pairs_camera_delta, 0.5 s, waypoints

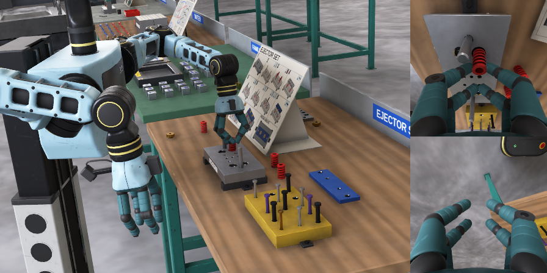R -106 156 1075, 22 92 32, 11 -35 93, 22, tips 19 -19 131, 19 19 131, -19 19 131, -19 -20 131. L 85 9 1762, 14 98 14, 97 -16 20, 15, tips 19 17 130, 19 -15 130, -19 -6 128, -19 6 128. Base. Camera 1521, -8 -94 -34

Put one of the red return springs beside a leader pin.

R: position x=+0 y=+0 z=+0 rotation rx=-0.1 ry=+0.0 rz=-0.1 thumb thumb_x=+0 thumb_y=+0 thumb_z=+0 index index_x=+0 index_y=+0 index_z=+0 middle middle_x=+0 middle_y=+0 middle_z=+0 ring ring_x=+0 ring_y=+0 ring_z=+0 | L: position x=-3 y=-1 z=+7 rotation rx=-7.5 ry=+1.2 rz=-1.5 grip=-15 thumb thumb_x=+0 thumb_y=-9 thumb_z=-3 index index_x=+0 index_y=+13 index_z=-5 middle middle_x=+0 middle_y=+4 middle_z=-2 ring ring_x=+0 ring_y=-4 ring_z=-2
